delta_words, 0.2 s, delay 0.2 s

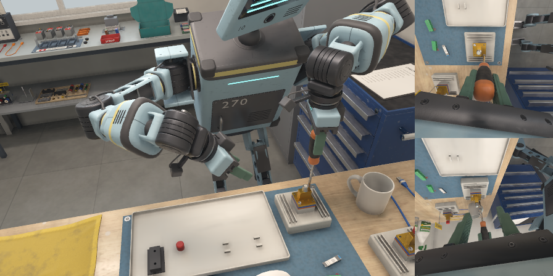R 40 514 543, 60 75 28, -42 0 91, 50. L 230 500 595, 1 100 0, 6 0 100, 29. Base. Camera 740, -4 61 79, 100 7 0

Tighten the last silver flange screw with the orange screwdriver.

R right 0 L left 1 down 6 near 1 tipaway 1 cw 33 close 28 B500500500
